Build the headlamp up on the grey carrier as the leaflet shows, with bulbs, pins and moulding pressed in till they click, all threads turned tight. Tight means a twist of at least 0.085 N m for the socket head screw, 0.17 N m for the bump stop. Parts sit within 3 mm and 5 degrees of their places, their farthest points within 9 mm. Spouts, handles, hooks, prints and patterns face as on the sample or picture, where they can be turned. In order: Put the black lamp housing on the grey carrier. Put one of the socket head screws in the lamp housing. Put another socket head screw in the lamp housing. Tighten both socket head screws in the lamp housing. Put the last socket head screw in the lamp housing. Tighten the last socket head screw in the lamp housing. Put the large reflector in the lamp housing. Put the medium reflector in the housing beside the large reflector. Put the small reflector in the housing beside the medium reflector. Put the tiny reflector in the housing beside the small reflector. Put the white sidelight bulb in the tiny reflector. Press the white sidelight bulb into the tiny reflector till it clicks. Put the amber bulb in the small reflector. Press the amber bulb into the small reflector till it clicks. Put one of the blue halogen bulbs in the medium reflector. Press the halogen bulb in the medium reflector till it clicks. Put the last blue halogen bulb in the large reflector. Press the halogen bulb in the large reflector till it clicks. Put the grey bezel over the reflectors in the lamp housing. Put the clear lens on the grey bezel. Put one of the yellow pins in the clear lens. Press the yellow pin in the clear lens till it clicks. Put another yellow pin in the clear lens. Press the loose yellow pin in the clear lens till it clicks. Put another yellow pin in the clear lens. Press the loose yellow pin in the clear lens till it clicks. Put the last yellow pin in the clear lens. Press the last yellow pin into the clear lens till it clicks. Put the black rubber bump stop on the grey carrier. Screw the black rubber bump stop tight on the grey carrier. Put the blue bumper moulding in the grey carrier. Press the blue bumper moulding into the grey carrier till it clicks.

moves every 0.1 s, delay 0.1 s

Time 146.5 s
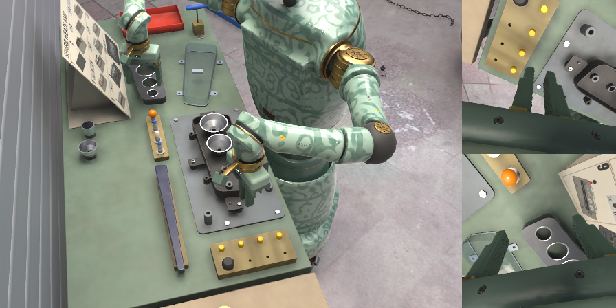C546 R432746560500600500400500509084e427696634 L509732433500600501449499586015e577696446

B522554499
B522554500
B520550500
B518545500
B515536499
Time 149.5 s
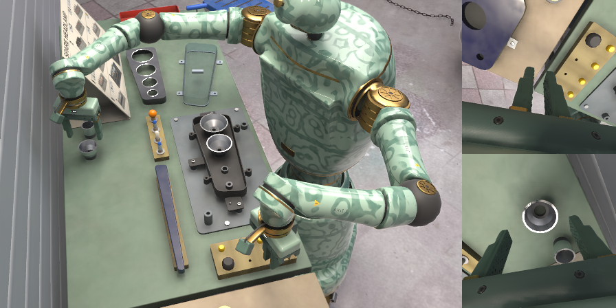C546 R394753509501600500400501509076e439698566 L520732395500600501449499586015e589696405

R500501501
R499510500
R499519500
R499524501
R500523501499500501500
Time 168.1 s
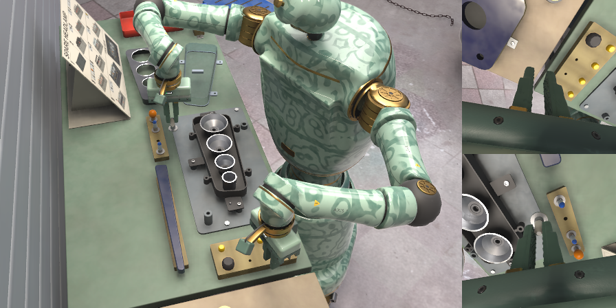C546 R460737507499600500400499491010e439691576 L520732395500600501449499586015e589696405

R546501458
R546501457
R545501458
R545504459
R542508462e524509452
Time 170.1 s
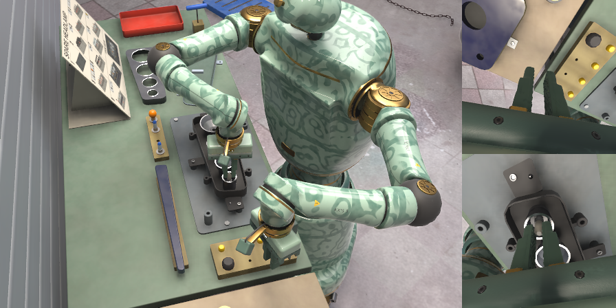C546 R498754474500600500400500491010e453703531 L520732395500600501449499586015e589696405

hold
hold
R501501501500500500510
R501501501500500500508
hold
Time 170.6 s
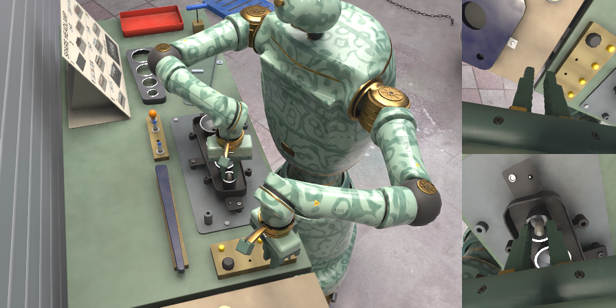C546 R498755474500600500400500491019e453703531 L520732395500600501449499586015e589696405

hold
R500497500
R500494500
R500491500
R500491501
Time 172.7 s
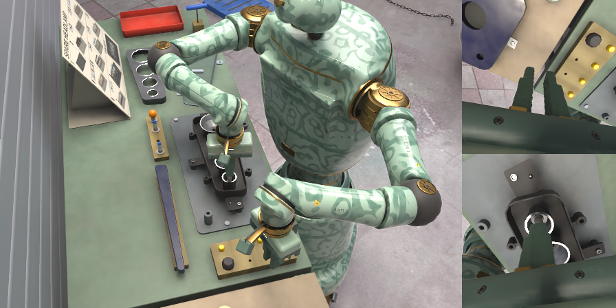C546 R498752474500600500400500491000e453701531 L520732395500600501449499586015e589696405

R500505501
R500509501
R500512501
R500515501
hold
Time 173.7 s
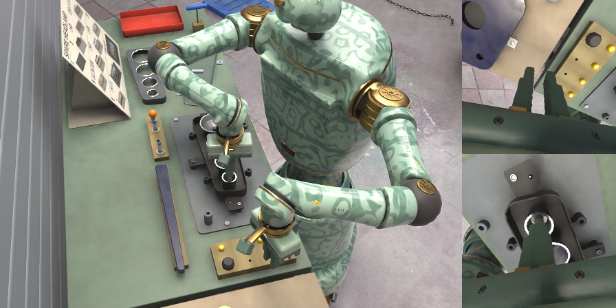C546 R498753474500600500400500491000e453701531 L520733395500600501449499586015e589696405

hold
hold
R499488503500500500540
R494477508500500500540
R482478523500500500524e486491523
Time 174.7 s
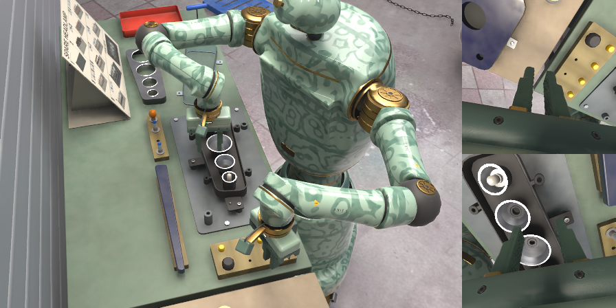C546 R480745495500600499400500491042e440697559 L520732395500600501449499586015e589696405

R460500550
R460499550
R461500550
R460500550
R460500550
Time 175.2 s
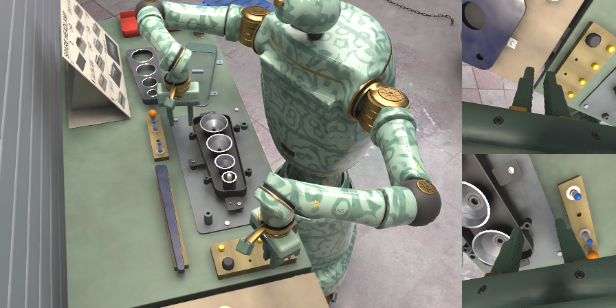C546 R459745520500600499400500491042e440697593 L520732395500600501449499586015e589696405

R460501550
R462507548
R465514544
R475521531
R487523517
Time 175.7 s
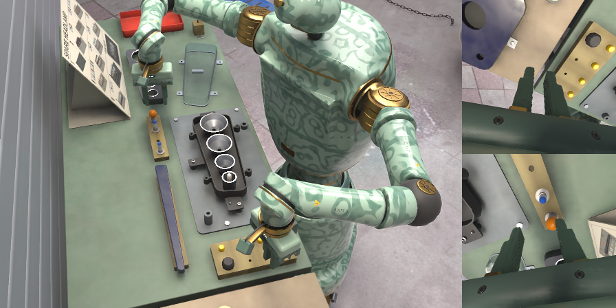C546 R439749543500600499400500492042e448700616 L520732395500600501449499586015e589696405

R496516506
R499506502
hold
hold
R500510500
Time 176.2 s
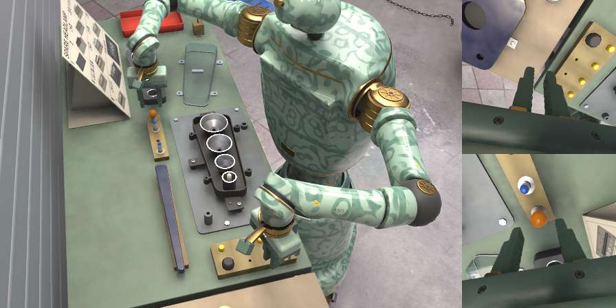C546 R437754546500600500400500491042e449702617 L520732395500600501449499586015e589696405

R500521500
R501522500
R501515500
R501508500
hold
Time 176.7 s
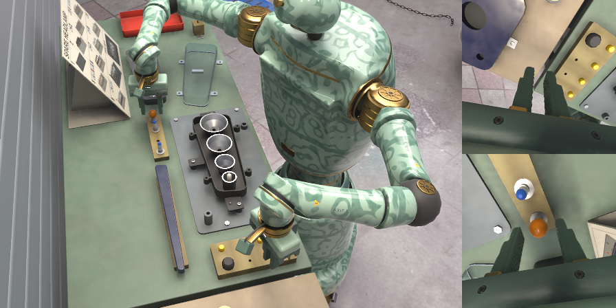C546 R437762546500600500400500491042e449704617 L520732395500600501449499586015e589696405

hold
hold
R500499501500500500476
hold
hold
hold
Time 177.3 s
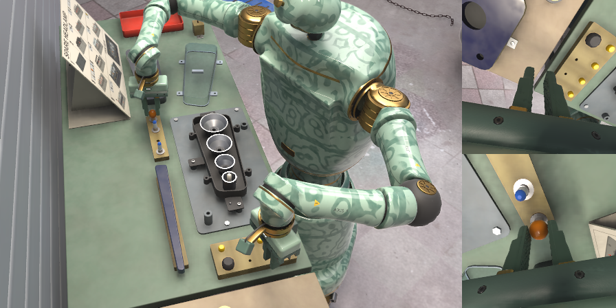C546 R437763546500600500400500491023e449704617 L520732395500600501449499586015e589696405

R501494500
R501485500
R501475500
R501465499
R507458493
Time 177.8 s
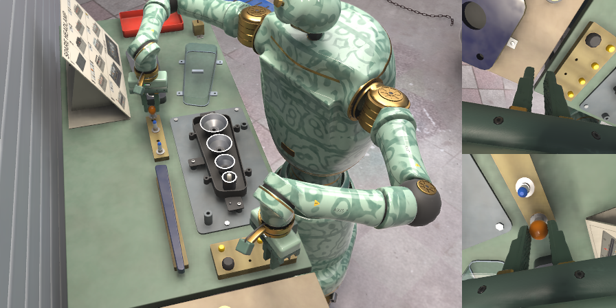C546 R438757546500600500400500492023e449703617 L520732395500600501449499586015e589696405

R518454482
R529462470
R539478459
R544492454e482490449
R547499452e484492444
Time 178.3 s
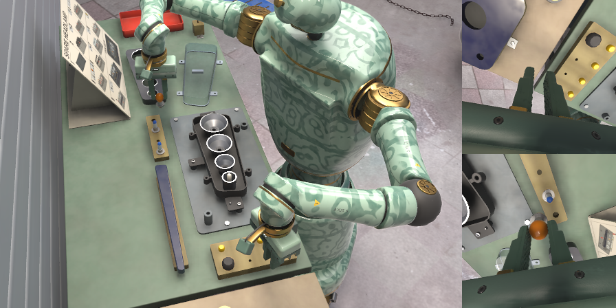C546 R451738532499600500400499492023e442695600 L520732395500600501449499586015e589696405

R547500452e488496438
R547501452
R547501452
R547501452
R546502453
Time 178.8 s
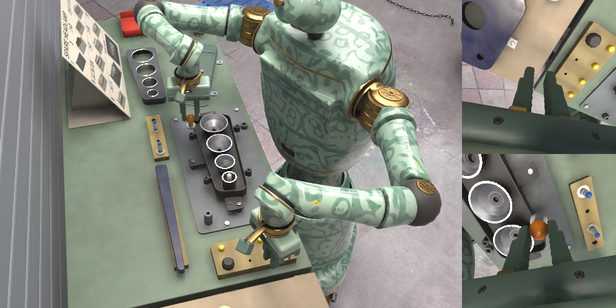C546 R475738508499600501400500491023e440693566 L520732395500600501449499586015e589696405

R545505453499500500500
R539511460
R527519473
R513519486
hold
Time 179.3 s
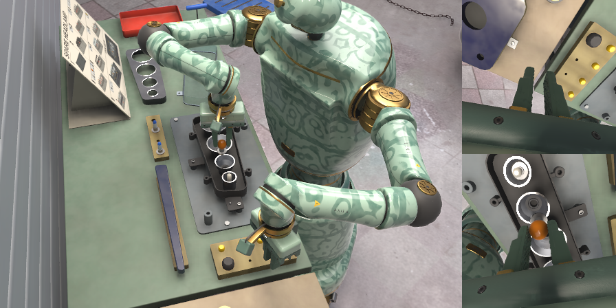C546 R494744489499600501400499491023e447696543 L520732394500600501449499586015e589696405

R501503499
hold
hold
R500509501
R501518501
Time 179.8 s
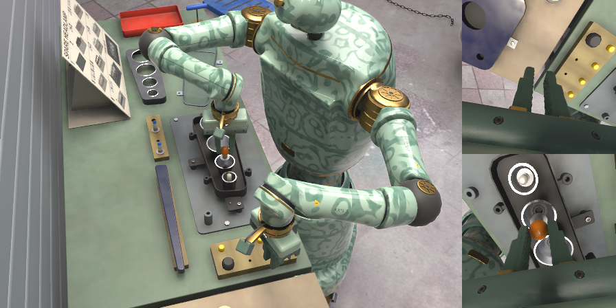C546 R494745489500600500400500491023e446698542 L520732395500600501449499586015e589696405

R501520501
R500516501
R500512501
R500510500
R500506500
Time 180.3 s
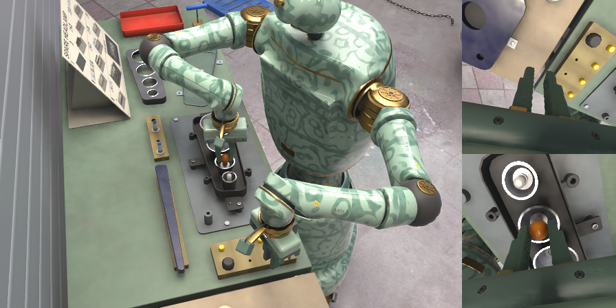C546 R495754489500600500400500491023e446703542 L520732395500600501449499586015e589696405

hold
hold
hold
R501500500500500499510
R501500500500500499505
R500500501500500500500
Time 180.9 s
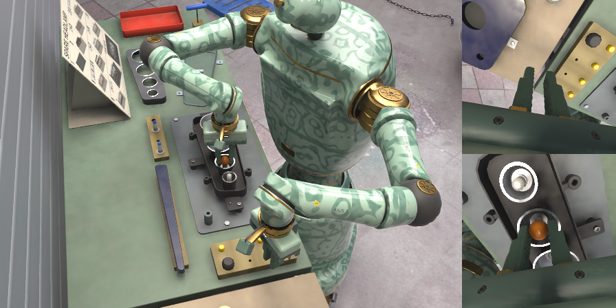C546 R495755489500600500400500491033e446704543 L520732395500600501449499586015e589696405

hold
R500497501
R501494500
R501491500
R501491500
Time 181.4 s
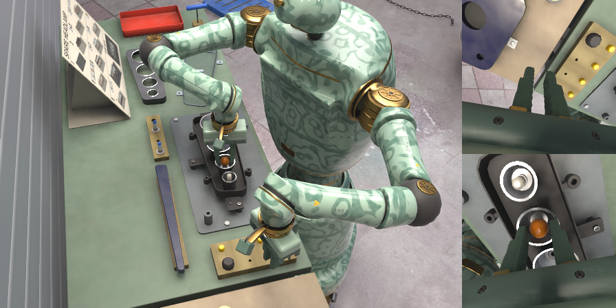C546 R495754489500600500400500491028e446702543 L520732395500600501449499586015e589696405

R500493500
R500496500
hold
hold
hold
R500500501500500500472
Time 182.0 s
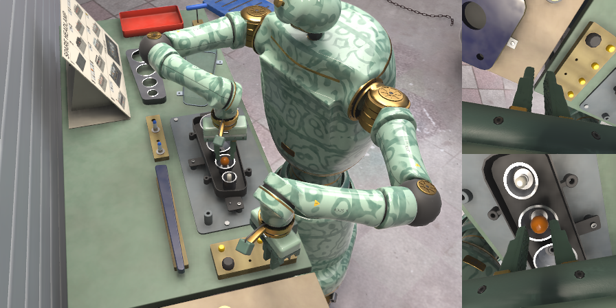C546 R495752489500600500400500491028e446701543 L520732395500600501449499586015e589696405

hold
hold
hold
R501500500
R501503500
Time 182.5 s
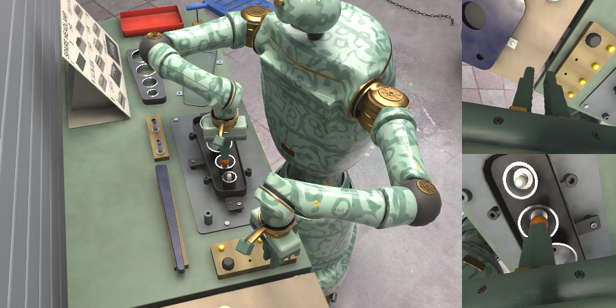C546 R495752489500600500400500491000e446701543 L520732395500600501449499586015e589696405

hold
R500502501
hold
hold
R500505501
R500509501
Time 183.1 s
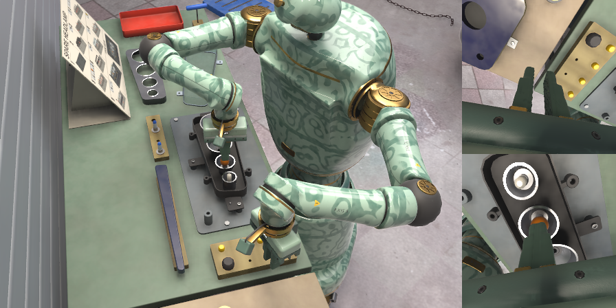C546 R495752489500600500400500491000e446702543 L520732395500600501449499586015e589696405

R500512501
R500515501
hold
R499514501
R499508501
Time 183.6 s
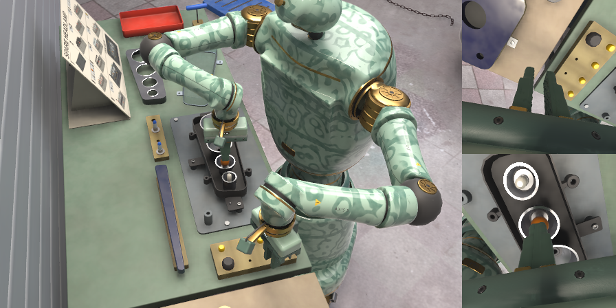C546 R495753489500600499400500491000e446702543 L520732395500600501449499586015e589696405

R500502501
R500501501
hold
hold
hold
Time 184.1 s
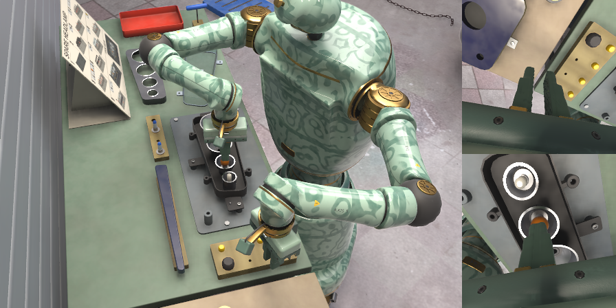C546 R495753489500600500400500491000e446702543 L520732395500600501449499586015e589696405

R498488502500500500528e499496502
R492477505
R475478512
R458487521
R448494526
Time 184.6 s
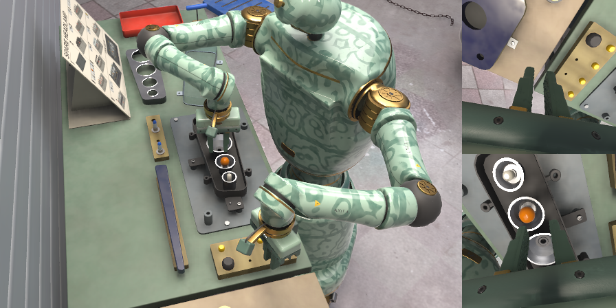C546 R485745493500600500400500491028e442697552 L520732395500600501449499586015e589696405

R445498527
R446500527
R445501527
R447506527
R451513525
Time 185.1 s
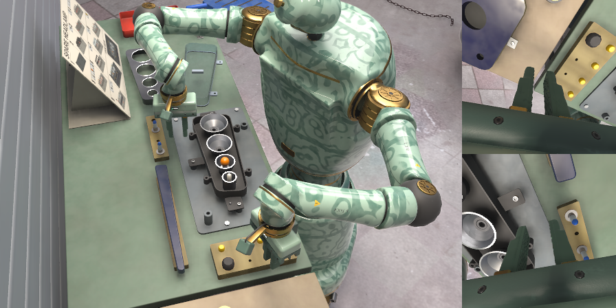C546 R456746506501600499400501491028e438696577 L520732395500600501449499586015e589696405

R466520517
R482522509
R494515503
R499506501
hold
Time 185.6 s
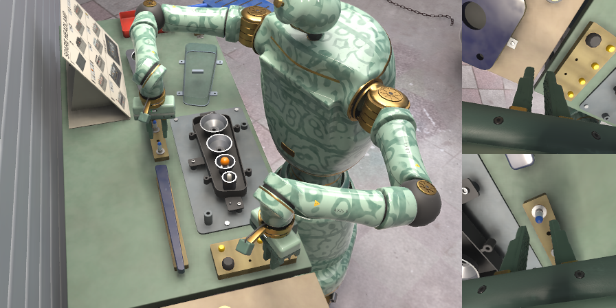C546 R447754511500600500400500491028e438700583 L520732395500600501449499586015e589696405

hold
R501511500
R500521500
R500522500501500500500
R500516500
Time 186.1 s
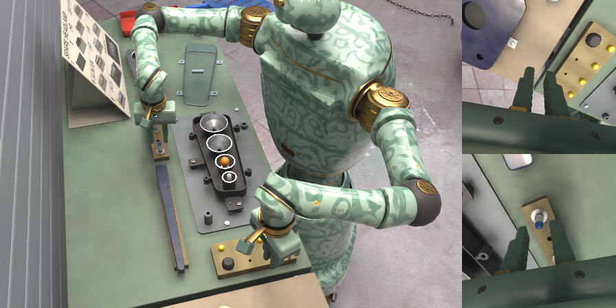C546 R446760511500600500400500491028e438703583 L520732395500600501449499586015e589696405

R501508500
hold
hold
R500500500500500500472
hold
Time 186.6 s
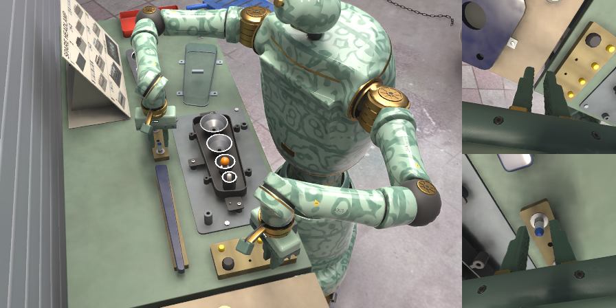C546 R447763511500600500400500491011e438704582 L520732395500600501449499586015e589696405

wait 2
R501498501
R501491501
R500482500
R500474500
R502468500
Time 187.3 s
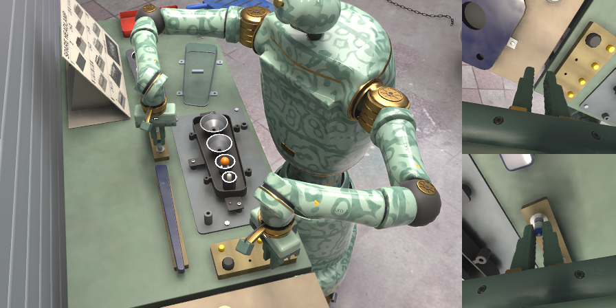C546 R447758511500600500400500491010e438701582 L520732395500600501449499586015e589696405

R511459499
R522455497
R538464495
R550479494
R557492494
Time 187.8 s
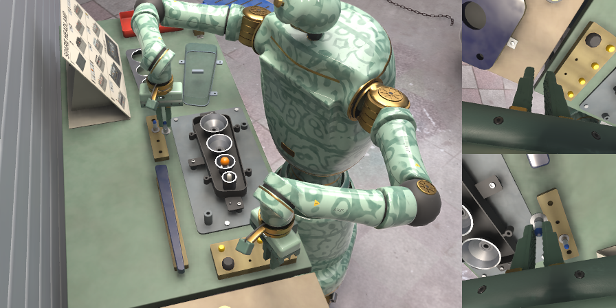C546 R458739510500600500400500491010e439692577 L520732395500600501449499586015e589696405

R559498494
R559504494
R555509494e504512460
R540516496
R524519498
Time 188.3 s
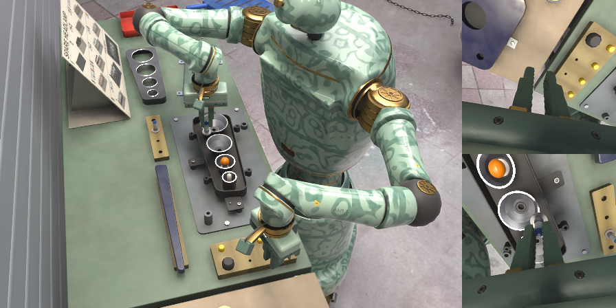C546 R484739507499600501400499491010e440693563 L520732395500600501449499586015e589696405

R510514500
hold
R500500500500500500500
hold
R500501500
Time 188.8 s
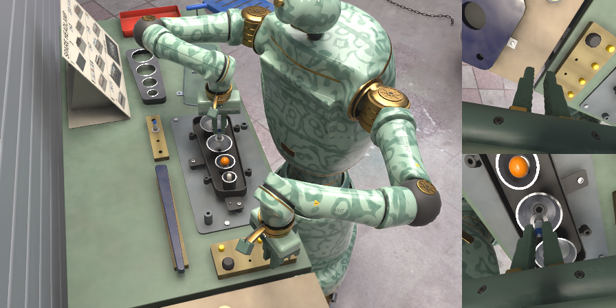C546 R490745507500600501400500491010e441698558 L520732395500600501449499586015e589696405

R500507500
R500514500
R500517500
R500517500
R500513500
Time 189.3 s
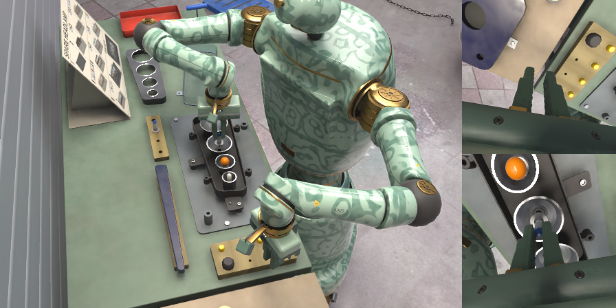C546 R490751506500600501400500491010e440701558 L520732395500600501449499586015e589696405

R501510501
R501508501
R500507501
R500504500
hold
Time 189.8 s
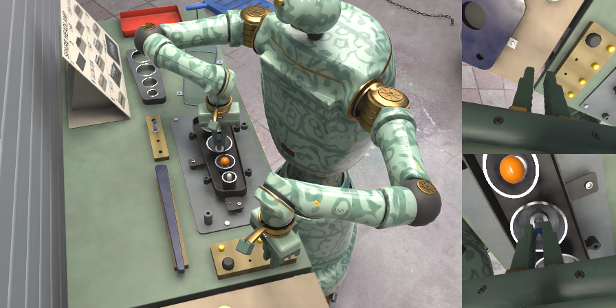C546 R490756507500600501400500491010e440704558 L520732395500600501449499586015e589696405

hold
R500500500500500500510
hold
hold
hold
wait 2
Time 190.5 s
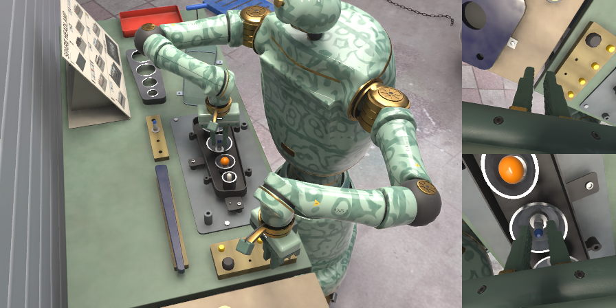C546 R490756506500600501400500491020e440704558 L520732395500600501449499586015e589696405

R501497501
R501493501
R500490500
R500490500
R501493500
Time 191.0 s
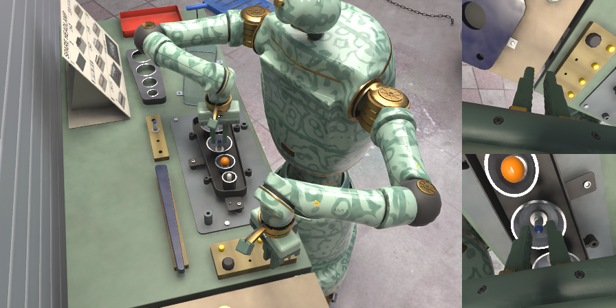C546 R490753507500600501400500491020e440703558 L520732395500600501449499586015e589696405

R501496500
hold
hold
R500500501
R500500501500500500479
hold
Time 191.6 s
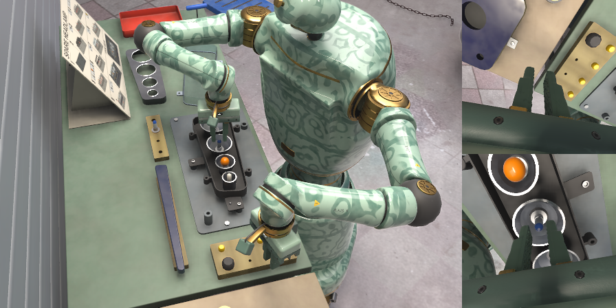C546 R490752506500600501400500491012e440702558 L520732395500600501449499586015e589696405

hold
hold
R501501500
R500503500
R500503501
R500502501
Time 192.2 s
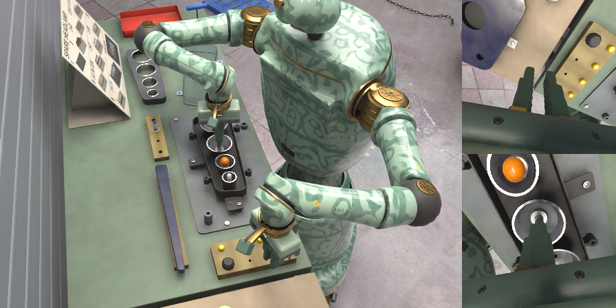C546 R490753506500600501400500491000e440702558 L520732395500600501449499586015e589696405

hold
hold
R500505500
R500509501
R500512501
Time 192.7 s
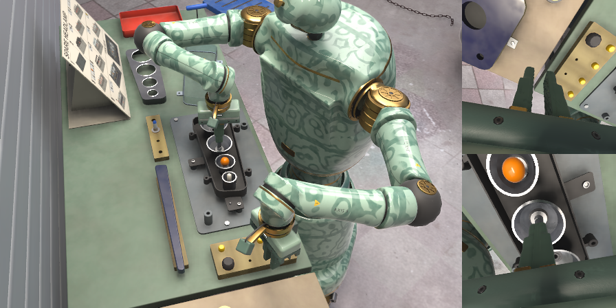C546 R490753506500600501400500491000e440702558 L520732395500600501449499586015e589696405

R500515501500500500500
hold
R499500500500500500510
R500499500501500500505
R500500500500500500500
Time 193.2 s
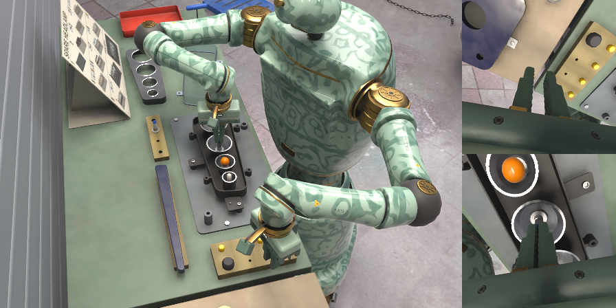C546 R490753506500600501400500491001e440702558 L520733394500600501449499586015e589696405

hold
hold
R497487502500500500528
R490476506
R473478516
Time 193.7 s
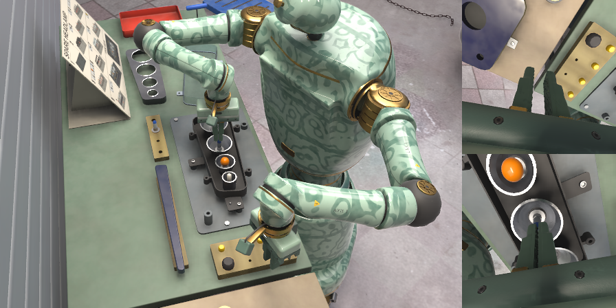C546 R488748507500600501400500491028e440699560 L520732394500600501449499586015e589696405

R457488526
R447496532
R445499534
R445499534500500500500
R445500533
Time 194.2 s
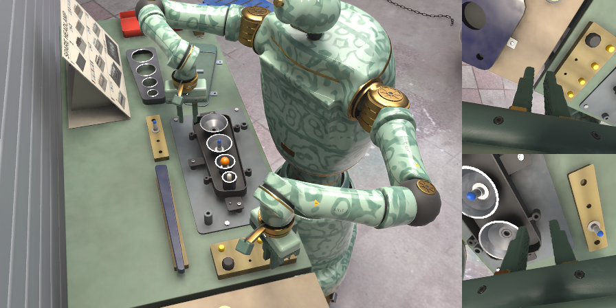C546 R462745522501600500400501491028e439696590 L520732395500600501449499586015e589696405

R446506532
R450513530
R465520522
R481523512
R493516504
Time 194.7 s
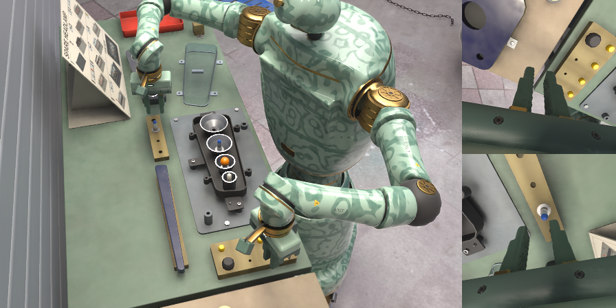C546 R441752534501600500400501491028e443700606 L520732395500600501449499586015e589696405

R497506501
hold
hold
R501511500
R501521499
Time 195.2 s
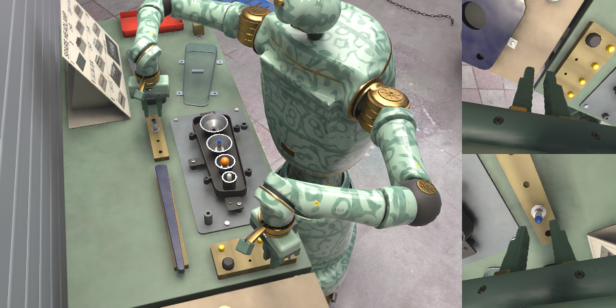C546 R440755534500600500400500492028e443701606 L520732395500600501449499586015e589696405

R501522500
R501516500499500501500
R501508501
hold
hold
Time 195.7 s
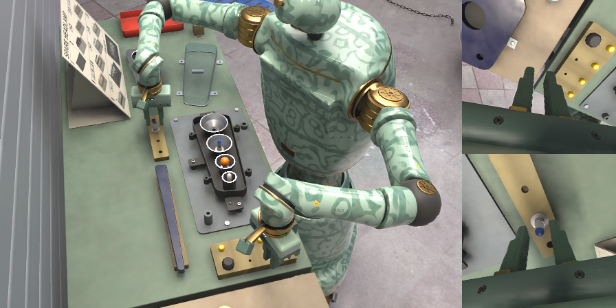C546 R441763534500600499400500492028e443704607 L520732395500600501449499586015e589696405

hold
R500499500500500500472
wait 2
R501500500
R501495500
R501487500
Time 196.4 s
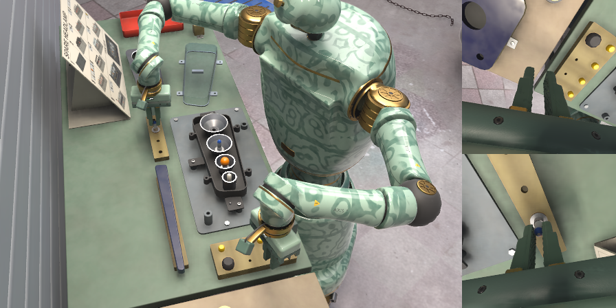C546 R441762534500600499400500492010e443704607 L520732395500600501449499586015e589696405

R500478500
R501471501
R502462498
R505453493
R513454483
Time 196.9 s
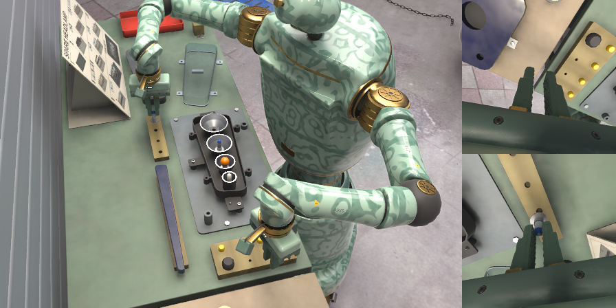C546 R441750534499600499400499492010e444699606 L520732395500600501449499586015e589696405

R523463469
R530479458
R532491453
R534498451499501499500
R535500451
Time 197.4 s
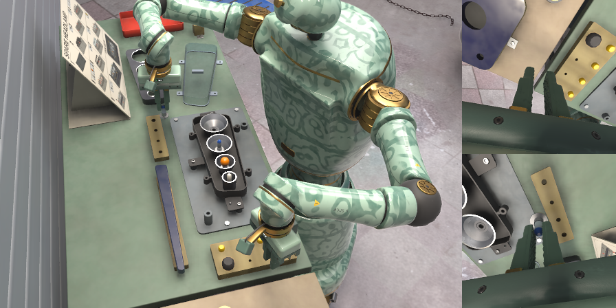C546 R454735515499600500400499492010e439691582 L520732395500600501449499586015e589696405

R534501452
R533501452
R530501458
R523501467
R514500480
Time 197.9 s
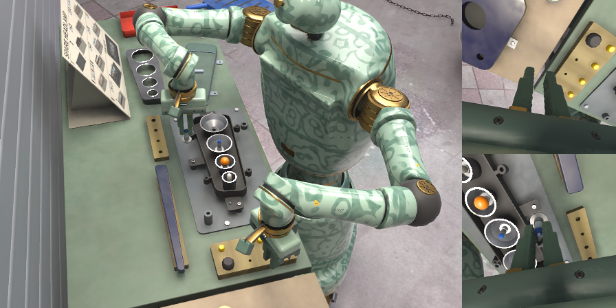C546 R471735492500600500400500492010e442690556 L520732394500600501449499586015e589696405

R506500492
R502500498
R501500500500500501500
hold
hold
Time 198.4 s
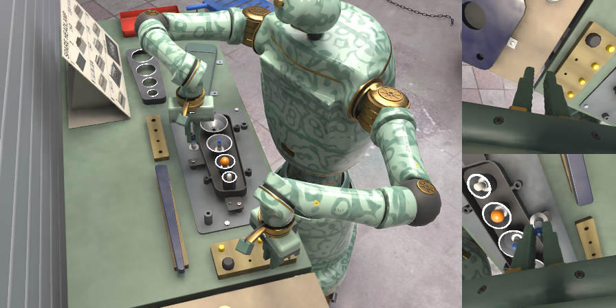C546 R474735488499600499400499492010e443690553 L520732395500600501449499586015e589696405

B499501496
B495504485
R500499501 B489509469
B483514454
B479517441
